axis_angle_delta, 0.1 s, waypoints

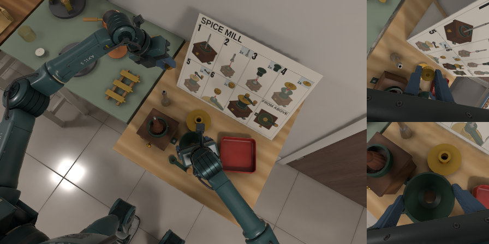R 494 -26 77, 33 38 -87, 76 -65 0, 93. L 644 158 221, 30 -41 -86, 36 -79 50, 25. Base. Camera 304 -106 927, 27 17 -95, 52 -86 0

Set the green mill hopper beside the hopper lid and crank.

right position: 0.0 0.0 -1.1; gripper: 8.4
left position: 0.0 0.0 0.0; gripper: 1.5
base: 0.0 0.0 0.0
